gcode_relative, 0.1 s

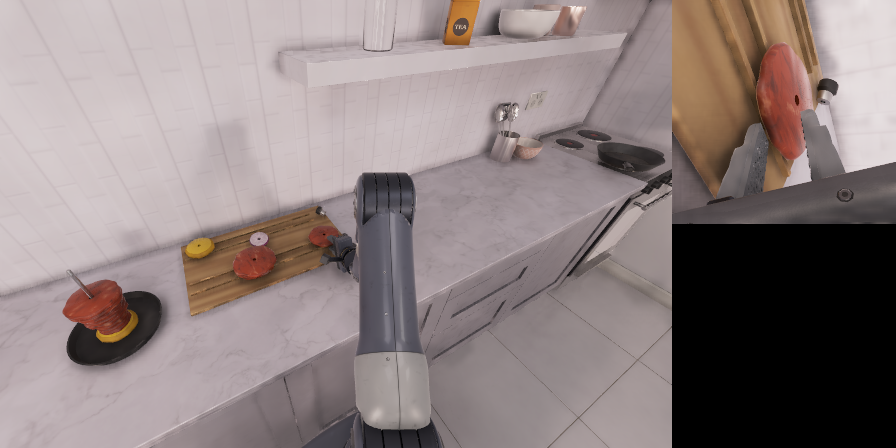R 647 -196 41, 94 -1 -35, 35 -1 94, 30. Base. Camera 17 113 701, 69 -36 -63, -46 -89 0

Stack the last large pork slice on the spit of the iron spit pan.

G91 G1 X1.0 Y-0.2 Z2.4
